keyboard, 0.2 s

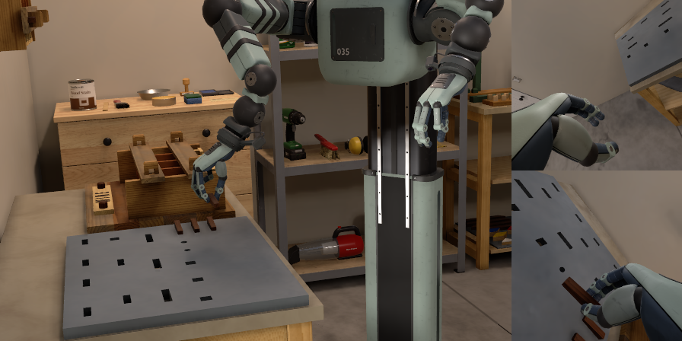R -117 425 1577, 0 100 0, -97 0 -26, 7, tips 12 29 104, 19 48 105, 5 49 105, -9 36 47. L 306 271 1336, 0 100 0, 74 0 67, 35, tips 13 -16 104, 20 -63 105, 5 -63 105, -8 -34 55. Base. Camera 540, -1 23 97, 100 5 0

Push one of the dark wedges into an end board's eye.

R> a3 r26 w12 q10 x7 L> x1
